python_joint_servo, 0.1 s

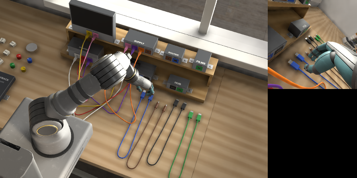R joints 55 48 44 115 -96 59 143, 443 -200 849, 10 1 -99, 4 -100 -1, 22, tips 13 23 104, 20 58 105, 5 57 105. Torso joints 581. Base. Camera -397 -458 2160, 53 19 -83, 39 -92 4
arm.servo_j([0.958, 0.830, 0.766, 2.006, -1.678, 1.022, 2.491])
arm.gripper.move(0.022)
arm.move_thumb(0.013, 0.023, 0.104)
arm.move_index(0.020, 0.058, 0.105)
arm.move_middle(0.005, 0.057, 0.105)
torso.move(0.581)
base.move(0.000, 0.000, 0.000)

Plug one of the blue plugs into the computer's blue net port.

arm.servo_j([0.935, 0.862, 0.736, 2.001, -1.720, 1.020, 2.533])
arm.gripper.move(0.013)
arm.move_thumb(0.014, 0.032, 0.102)
arm.move_index(0.020, 0.052, 0.104)
arm.move_middle(0.005, 0.052, 0.104)
